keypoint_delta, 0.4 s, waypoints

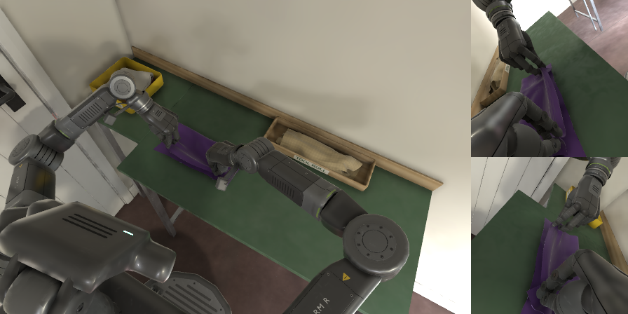R -25 735 401, -3 100 3, -76 -4 65, 0, tips 14 44 125, 24 46 124, 7 56 128, -10 43 56, -22 42 51. L -189 737 503, 4 100 -2, -92 5 39, 0, tips 16 -39 125, 26 -51 126, 6 -52 125, -10 -43 56, -22 -42 51. Base. Camera 775, 3 85 52, 100 -4 0

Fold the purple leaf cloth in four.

R500502498502499500502499500t502518493i497494498m499486493r500500500l500500500 L499502499498500502498501501t502481493i495512495m499508496r499500500l501501500 B500500500
